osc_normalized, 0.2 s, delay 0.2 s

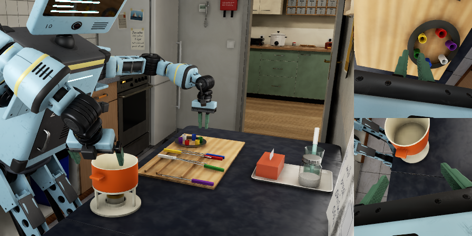R 433 -299 984, -18 59 -79, 95 30 0, 110. L 477 534 859, 0 0 -100, -100 -1 0, 20. Base. Camera 963 -1102 1369, -34 90 -27, 93 36 2

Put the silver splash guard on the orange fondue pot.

[0.000, 0.000, 0.000, 0.000, 0.000, 0.000, -1.00, 0.012, 0.004, -0.139, 0.004, -0.006, -0.014, 0.53, 0.000, 0.000, 0.000]
